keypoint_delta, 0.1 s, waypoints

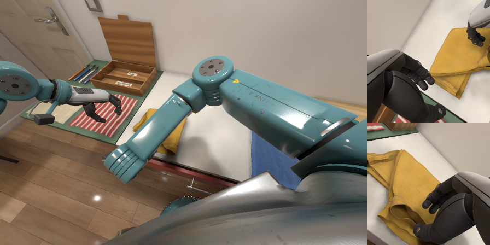R -104 451 218, 5 99 16, 26 -16 95, 30, tips 15 26 124, 21 70 125, 4 71 125. L -268 352 277, 0 100 0, -71 0 -70, 39, tips 15 -20 124, 21 -74 125, 4 -74 125. Base. Head -20 55. Camera 617, 0 82 57, 100 0 0

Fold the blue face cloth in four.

R501496500497501491498502500t500495500i500501500m500500500 L500500500503501504497501498t500500500i500500500m500501500 B500500500 E500499
